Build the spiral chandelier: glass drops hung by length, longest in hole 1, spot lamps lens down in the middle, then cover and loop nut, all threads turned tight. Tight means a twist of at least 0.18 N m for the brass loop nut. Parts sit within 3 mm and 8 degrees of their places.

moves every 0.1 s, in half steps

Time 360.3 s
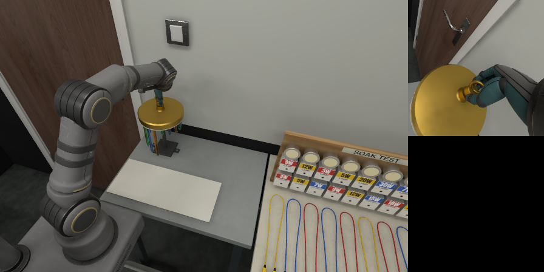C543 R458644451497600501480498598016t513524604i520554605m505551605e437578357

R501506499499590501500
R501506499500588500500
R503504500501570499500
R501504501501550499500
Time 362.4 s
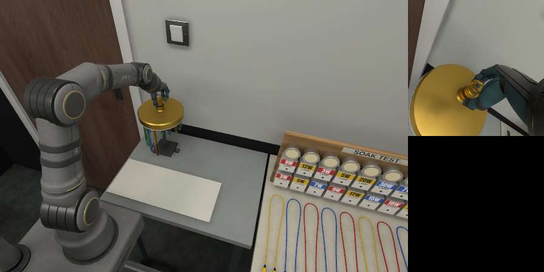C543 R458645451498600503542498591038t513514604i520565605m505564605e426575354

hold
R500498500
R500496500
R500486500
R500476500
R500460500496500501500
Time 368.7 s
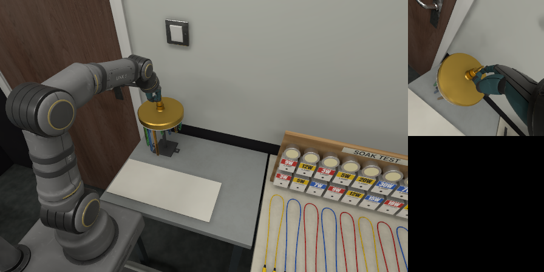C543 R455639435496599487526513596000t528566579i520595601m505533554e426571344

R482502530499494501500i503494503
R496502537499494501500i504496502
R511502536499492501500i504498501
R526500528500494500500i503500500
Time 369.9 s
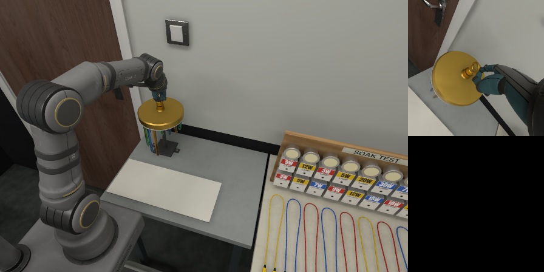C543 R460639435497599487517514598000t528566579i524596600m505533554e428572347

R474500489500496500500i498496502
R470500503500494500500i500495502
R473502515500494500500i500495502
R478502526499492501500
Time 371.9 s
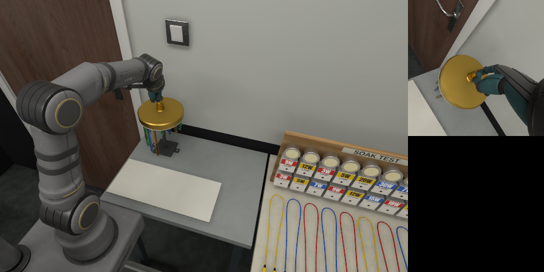C543 R458639436500599487503513599000t528566579i521591603m505533554e428572347

R499502537500494500500
R513502534500494500500i503501499
R526502528500494500500i503505498
R535500517500494500500i501507498
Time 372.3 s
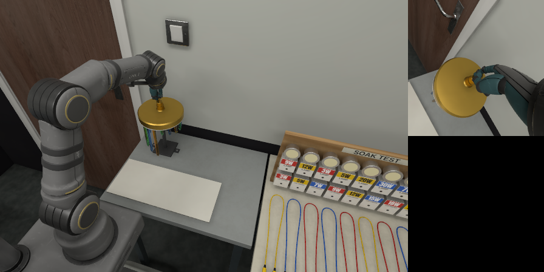C543 R458640441500599486499514599000t528566579i525586604m505533554e430574352

R539500504i500506498
R537500490500496500500i499503499
R531500480i498502499
R521500475500498500500
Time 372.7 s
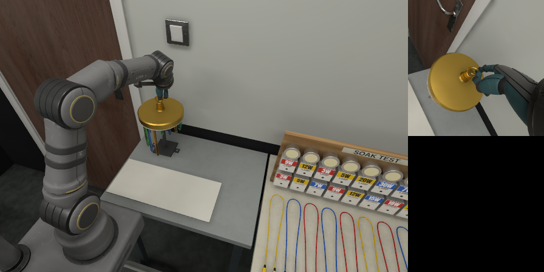C543 R464640440500599486495514599000t528566579i527596600m505533554e432575353

R515498481500498500500i497498501
R517496492i496497502
R518488499
R514474501i496492504
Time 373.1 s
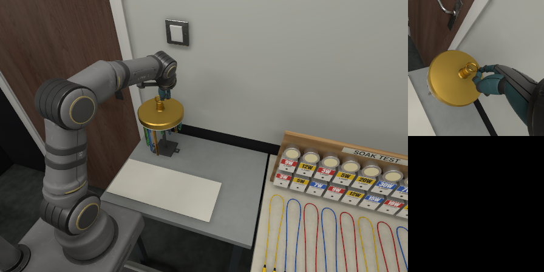C543 R466639439501599486495514599000t528566579i524597600m505533554e432575352

R504462504503500500500i498491503
R495458510508498500500i500496501
R485462522514494501500i501499500
R473472541517492501500
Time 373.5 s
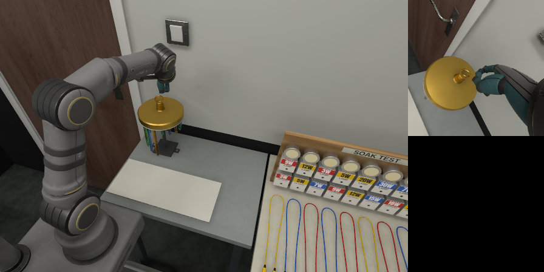C543 R465632441501600492493508599000t528566579i523591602m505533554e432574351

R467484552515492502500i501501500
R467496552513494502500
R476500539
R486502521506498500500
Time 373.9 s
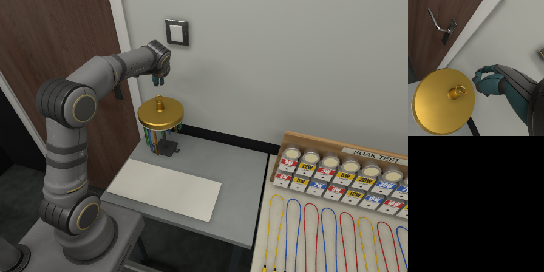C543 R460630449500600498489502599000t528566579i524592602m505533554e432575354

R495500507503500500500
hold
hold
hold
R498500504
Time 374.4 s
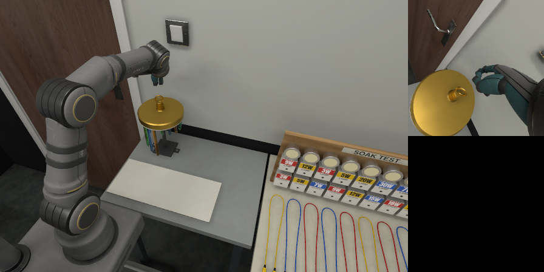C543 R459631450500600499489501599000t528566579i524592602m505533554e432575354

R495502510
hold
hold
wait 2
Rt500498502
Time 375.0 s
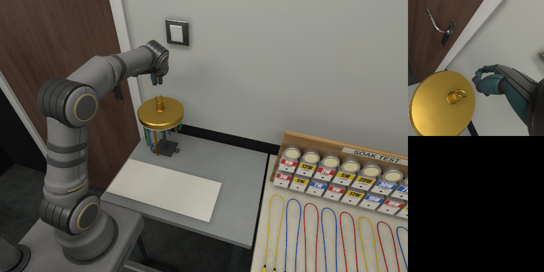C543 R458631451500600499489501599000t528566579i524592602m505533554e432576355

Rt499486514i499499501m500499510
Rt495464525i497498502m499509534
Rt491442523i496498502m500535548
Rt488443512i497497501m500555538
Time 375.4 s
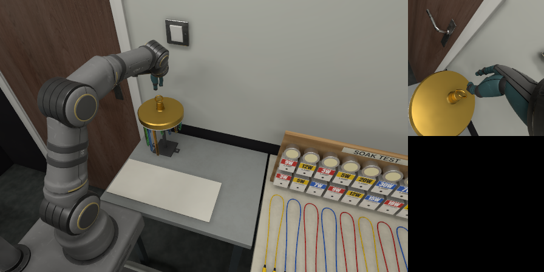C543 R458631451500600499489501599019t524534603i522591604m504540588e432576355

Rt489455501m501548518
Rm502526502
Rm501510499
hold
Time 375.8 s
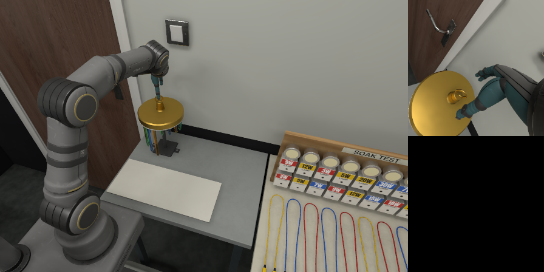C543 R458631451500600499489501599081t513491604i520589604m505588605e432576355

Rm500502500
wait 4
R500504500501498501500t500508501i500492501m500496500
R499510501t500514501i500487501m500490500
R497514500500496500500t500516501i500485501m500487500
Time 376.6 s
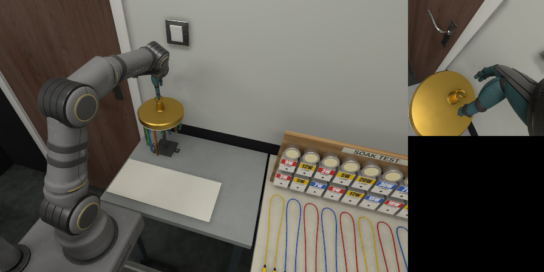C543 R458632451500600500488500599074t513497604i520581605m505585605e432576355

R497516500500496500500t500513500i500486500m500487500
R499518499500496500500t500513500i500487500m500488500
R500518500500496500500t500513500i500488500m500488500
R500518500500496500500t500513500i500489500m500488500
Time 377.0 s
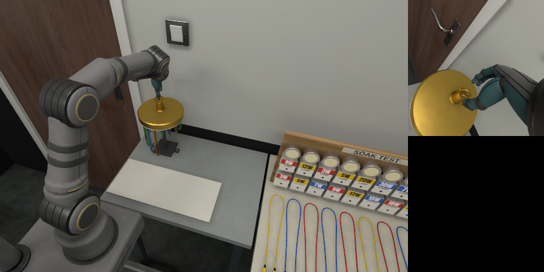C543 R457635451500600500486500599037t513515604i520563605m505567605e432576355

R500518500500496500500i500495500m500488500
R500518500t500503500i500496500m500495500
R500516500t500502500m500495500
R500514500t500503499i500497499m500499499
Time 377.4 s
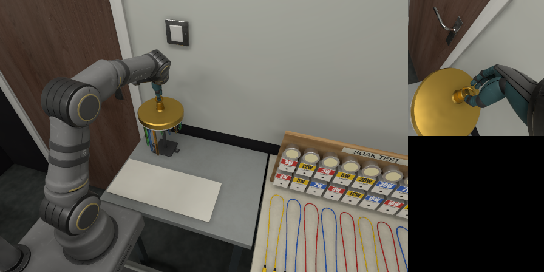C543 R457638451500600500484500599025t513521604i520558605m505559605e433576356

R500512500t500501500i500499500m500498500
Rt500505499i500498500m500498500
R501506501t501512497i499494499m500494499
Rt500501500i500499500m500499500
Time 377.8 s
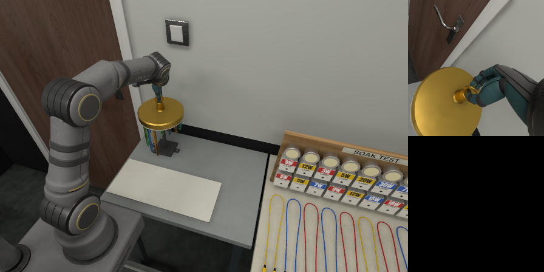C543 R457640451500600500484500599012t513529603i520553604m505554604e433576356

Rt499495501i500502500
hold
hold
hold
Rt500505500i500497500m500496500
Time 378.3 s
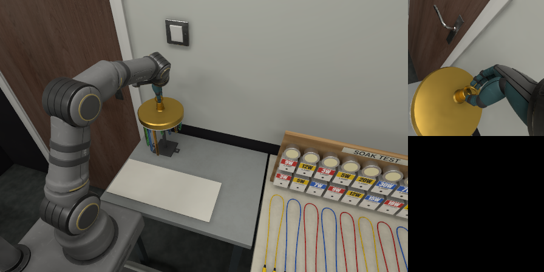C543 R457640451500600500484500599021t512522604i520556605m505556605e433576356

hold
Rm500496500
Rt500504500i500497500m500496500
Rt500504500i500497500m500496500
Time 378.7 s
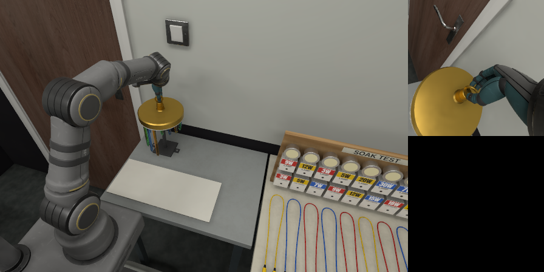C543 R457640451500600500484500599013t513527604i520553605m505552605e433576356

Ri500497500m500496500
Rt500504500i500496500m500495500
Rt500504500m500495500
Rt500504500i500496500m500495500
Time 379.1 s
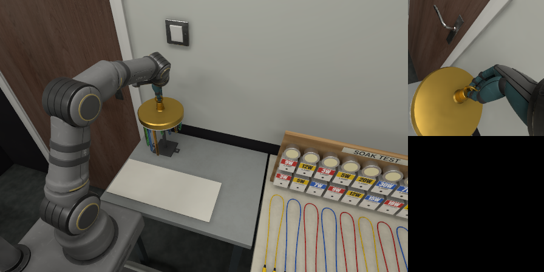C543 R457640451500600500484500599004t513531604i520549605m505547605e433576356

Rt500504500i500496500m500499500
R501500499t500504500i500496500m500501499
Rt500499500i500496500
Rt501506498i499498499m500496498
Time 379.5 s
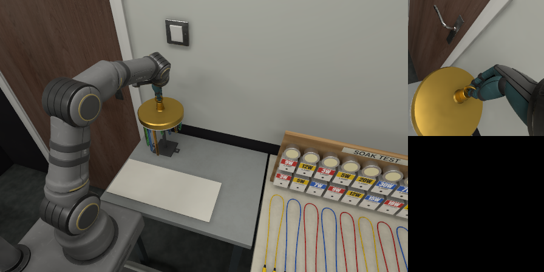C543 R457640451500600500484500599000t513535605i520545605m506546605e433576356

Rt502517493i498494497m499490496
Rt503526486i497489494m498486493
Rt504527485i497489494m498486492
R501498501500514500500
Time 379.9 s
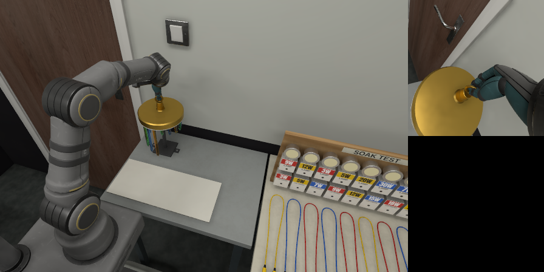C543 R457640451500600500484500599000t513538603i518543604m507543604e433576356

R501496501500538500500t504527484i498488494m497486492
R501496501500562500500t506531480i499486493m497484491
R504498502500574500500t508534477i499484492m497482489
R504498502500578500500t508534476i498485492m498481488
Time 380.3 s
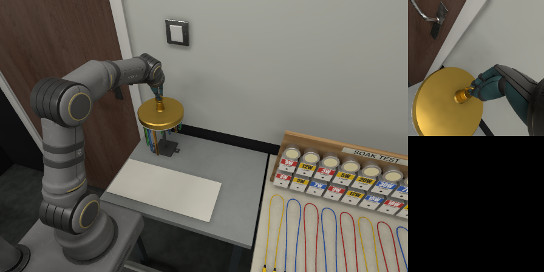C543 R457640451500600500509500600000t511538603i519541603m506545605e429575354

R503498500499578499500m497480487
R504498502499564499500i497487492m497480487
R506498500500538500500
Rt510535476
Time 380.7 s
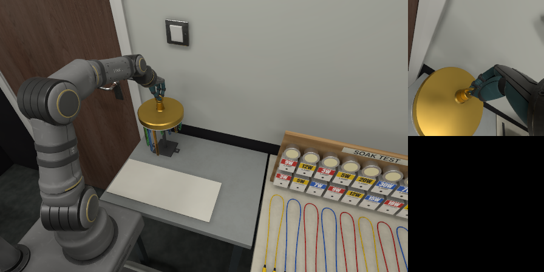C543 R456640451501600501549499587000t509538603i518540603m506544605e423574354

R507496502499506501500m497481488
R507496502
hold
Rt510534476
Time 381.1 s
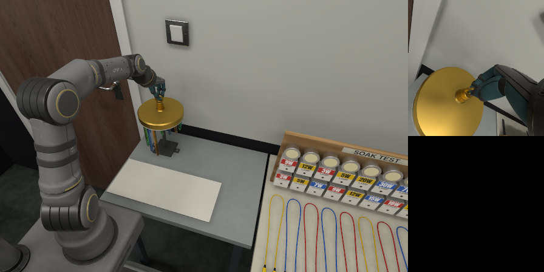C543 R457640451500600501552499585000t510539603i518540603m506544605e423574354

R507496502499510501500
R507496502499526501500
R507496502499540501500t511534476
R507496502499548499500
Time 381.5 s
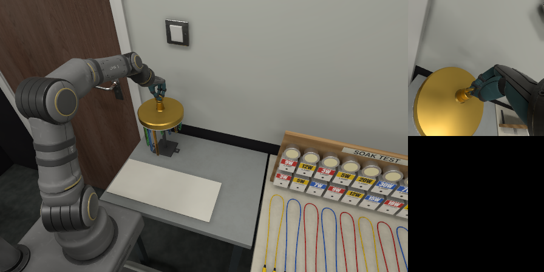C543 R456640451500600501565500576000t509539603i518540603m507544605e422575355

R507496502499550499500e472510526
R507496502499552499500
R507496502499552501500
R508496500499552501500
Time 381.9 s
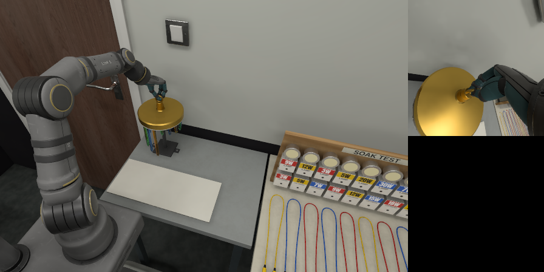C543 R456640451500600501585499553000t508539602i518539602m507545605e417577360

R507496499499554501500i498488493
R507496499497558500500t514534476
R507498499499564501500t515534476
R507496496499566501500
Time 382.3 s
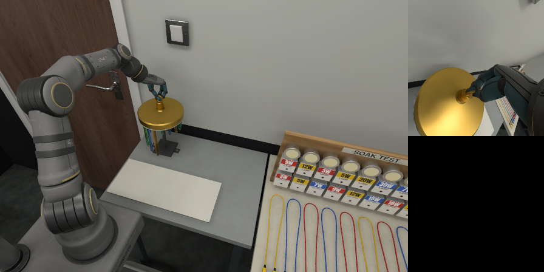C543 R456640452501600502598499521000t504540601i518537602m508546606e414581366

R507496496497568503500t518533476i498490494
R507496493497568503500t515532479i498490494
R507496493496556501500
R506496492496534501500t517527482
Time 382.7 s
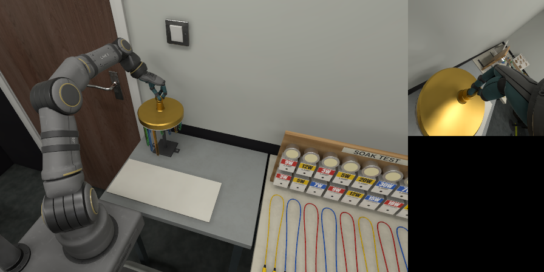C543 R457640453501600501599499486000t498549596i516530598m508546606e412588375

hold
Rt519521486i500499500m495479487
Rt513509495
hold
R500496494500500500500t514510494
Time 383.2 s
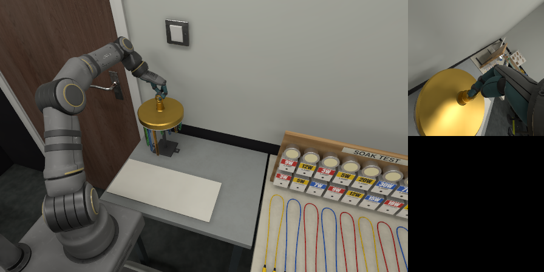C543 R457640453501600500598499483000t502559591i516528597m507543605e413590377

Ri499499499
Rm496481488
Rt515511492
R500498497500500500500t514510492i500500501m496482488
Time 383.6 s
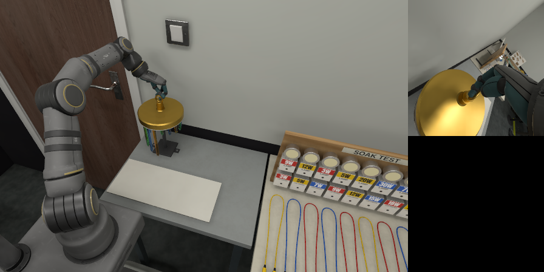C543 R458640453502600501599499483000t502559592i515528596m507543604e413590378

hold
Rt514509492m497483488
Rt514509493i500499499m498485489
Rt513508493
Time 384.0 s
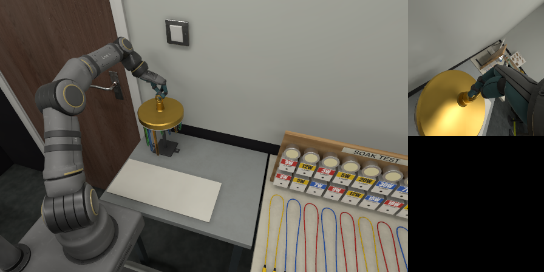C543 R458640454502600501599498483000t500558591i516527597m506541603e413591378

R500498497500500500500m499486490
Rt514508494m500487491
Rt514508494m501488491
R499498493t514507494m502490492
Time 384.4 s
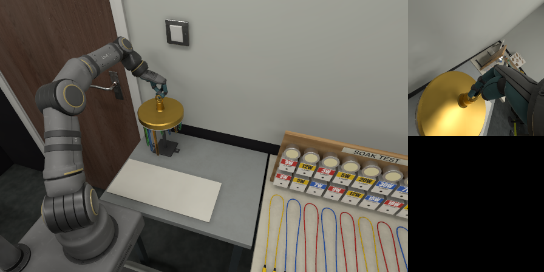C543 R458640454503600502599497484000t497556590i516527596m504539601e412591378

Rt515508493
Rt516508493m503493494
Rm503495496
Rt515510493
R492498483497494506500t516505498i501505502m503501499
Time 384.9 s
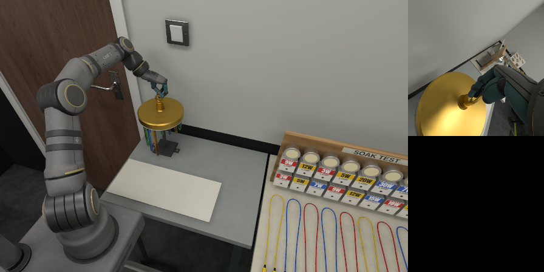C543 R459640455503600502599497484000t494553589i516527596m504536599e413591378

R491498476495482507500t514487508i503518507m505513504
R491498476497468506500t509467513i504526508m504528507
R498500483498458504500t505456514i503526506m503526506
R495504488498452504500t503457513i502520503m499522502
